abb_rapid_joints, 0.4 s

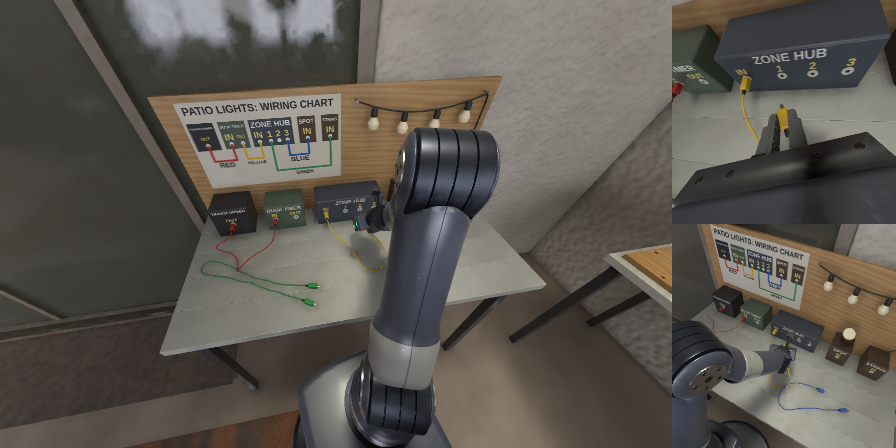R joints 29 29 107 85 25 71, 543 -168 105, 73 8 -67, 11 -99 -1, 14. Torso joints 428. Camera 18 105 661, 67 -24 -70, -35 -94 -1
MoveAbsJ [28.6,28.7,106.7,84.5,24.8,70.9], vmax, fine, tool0;
g_MoveTo 13.8;
Set_torso [427.5];

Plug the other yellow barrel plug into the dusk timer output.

MoveAbsJ [8.3,25.3,110.1,83.9,4.7,90.6], vmax, fine, tool0;
g_MoveTo 0.0;
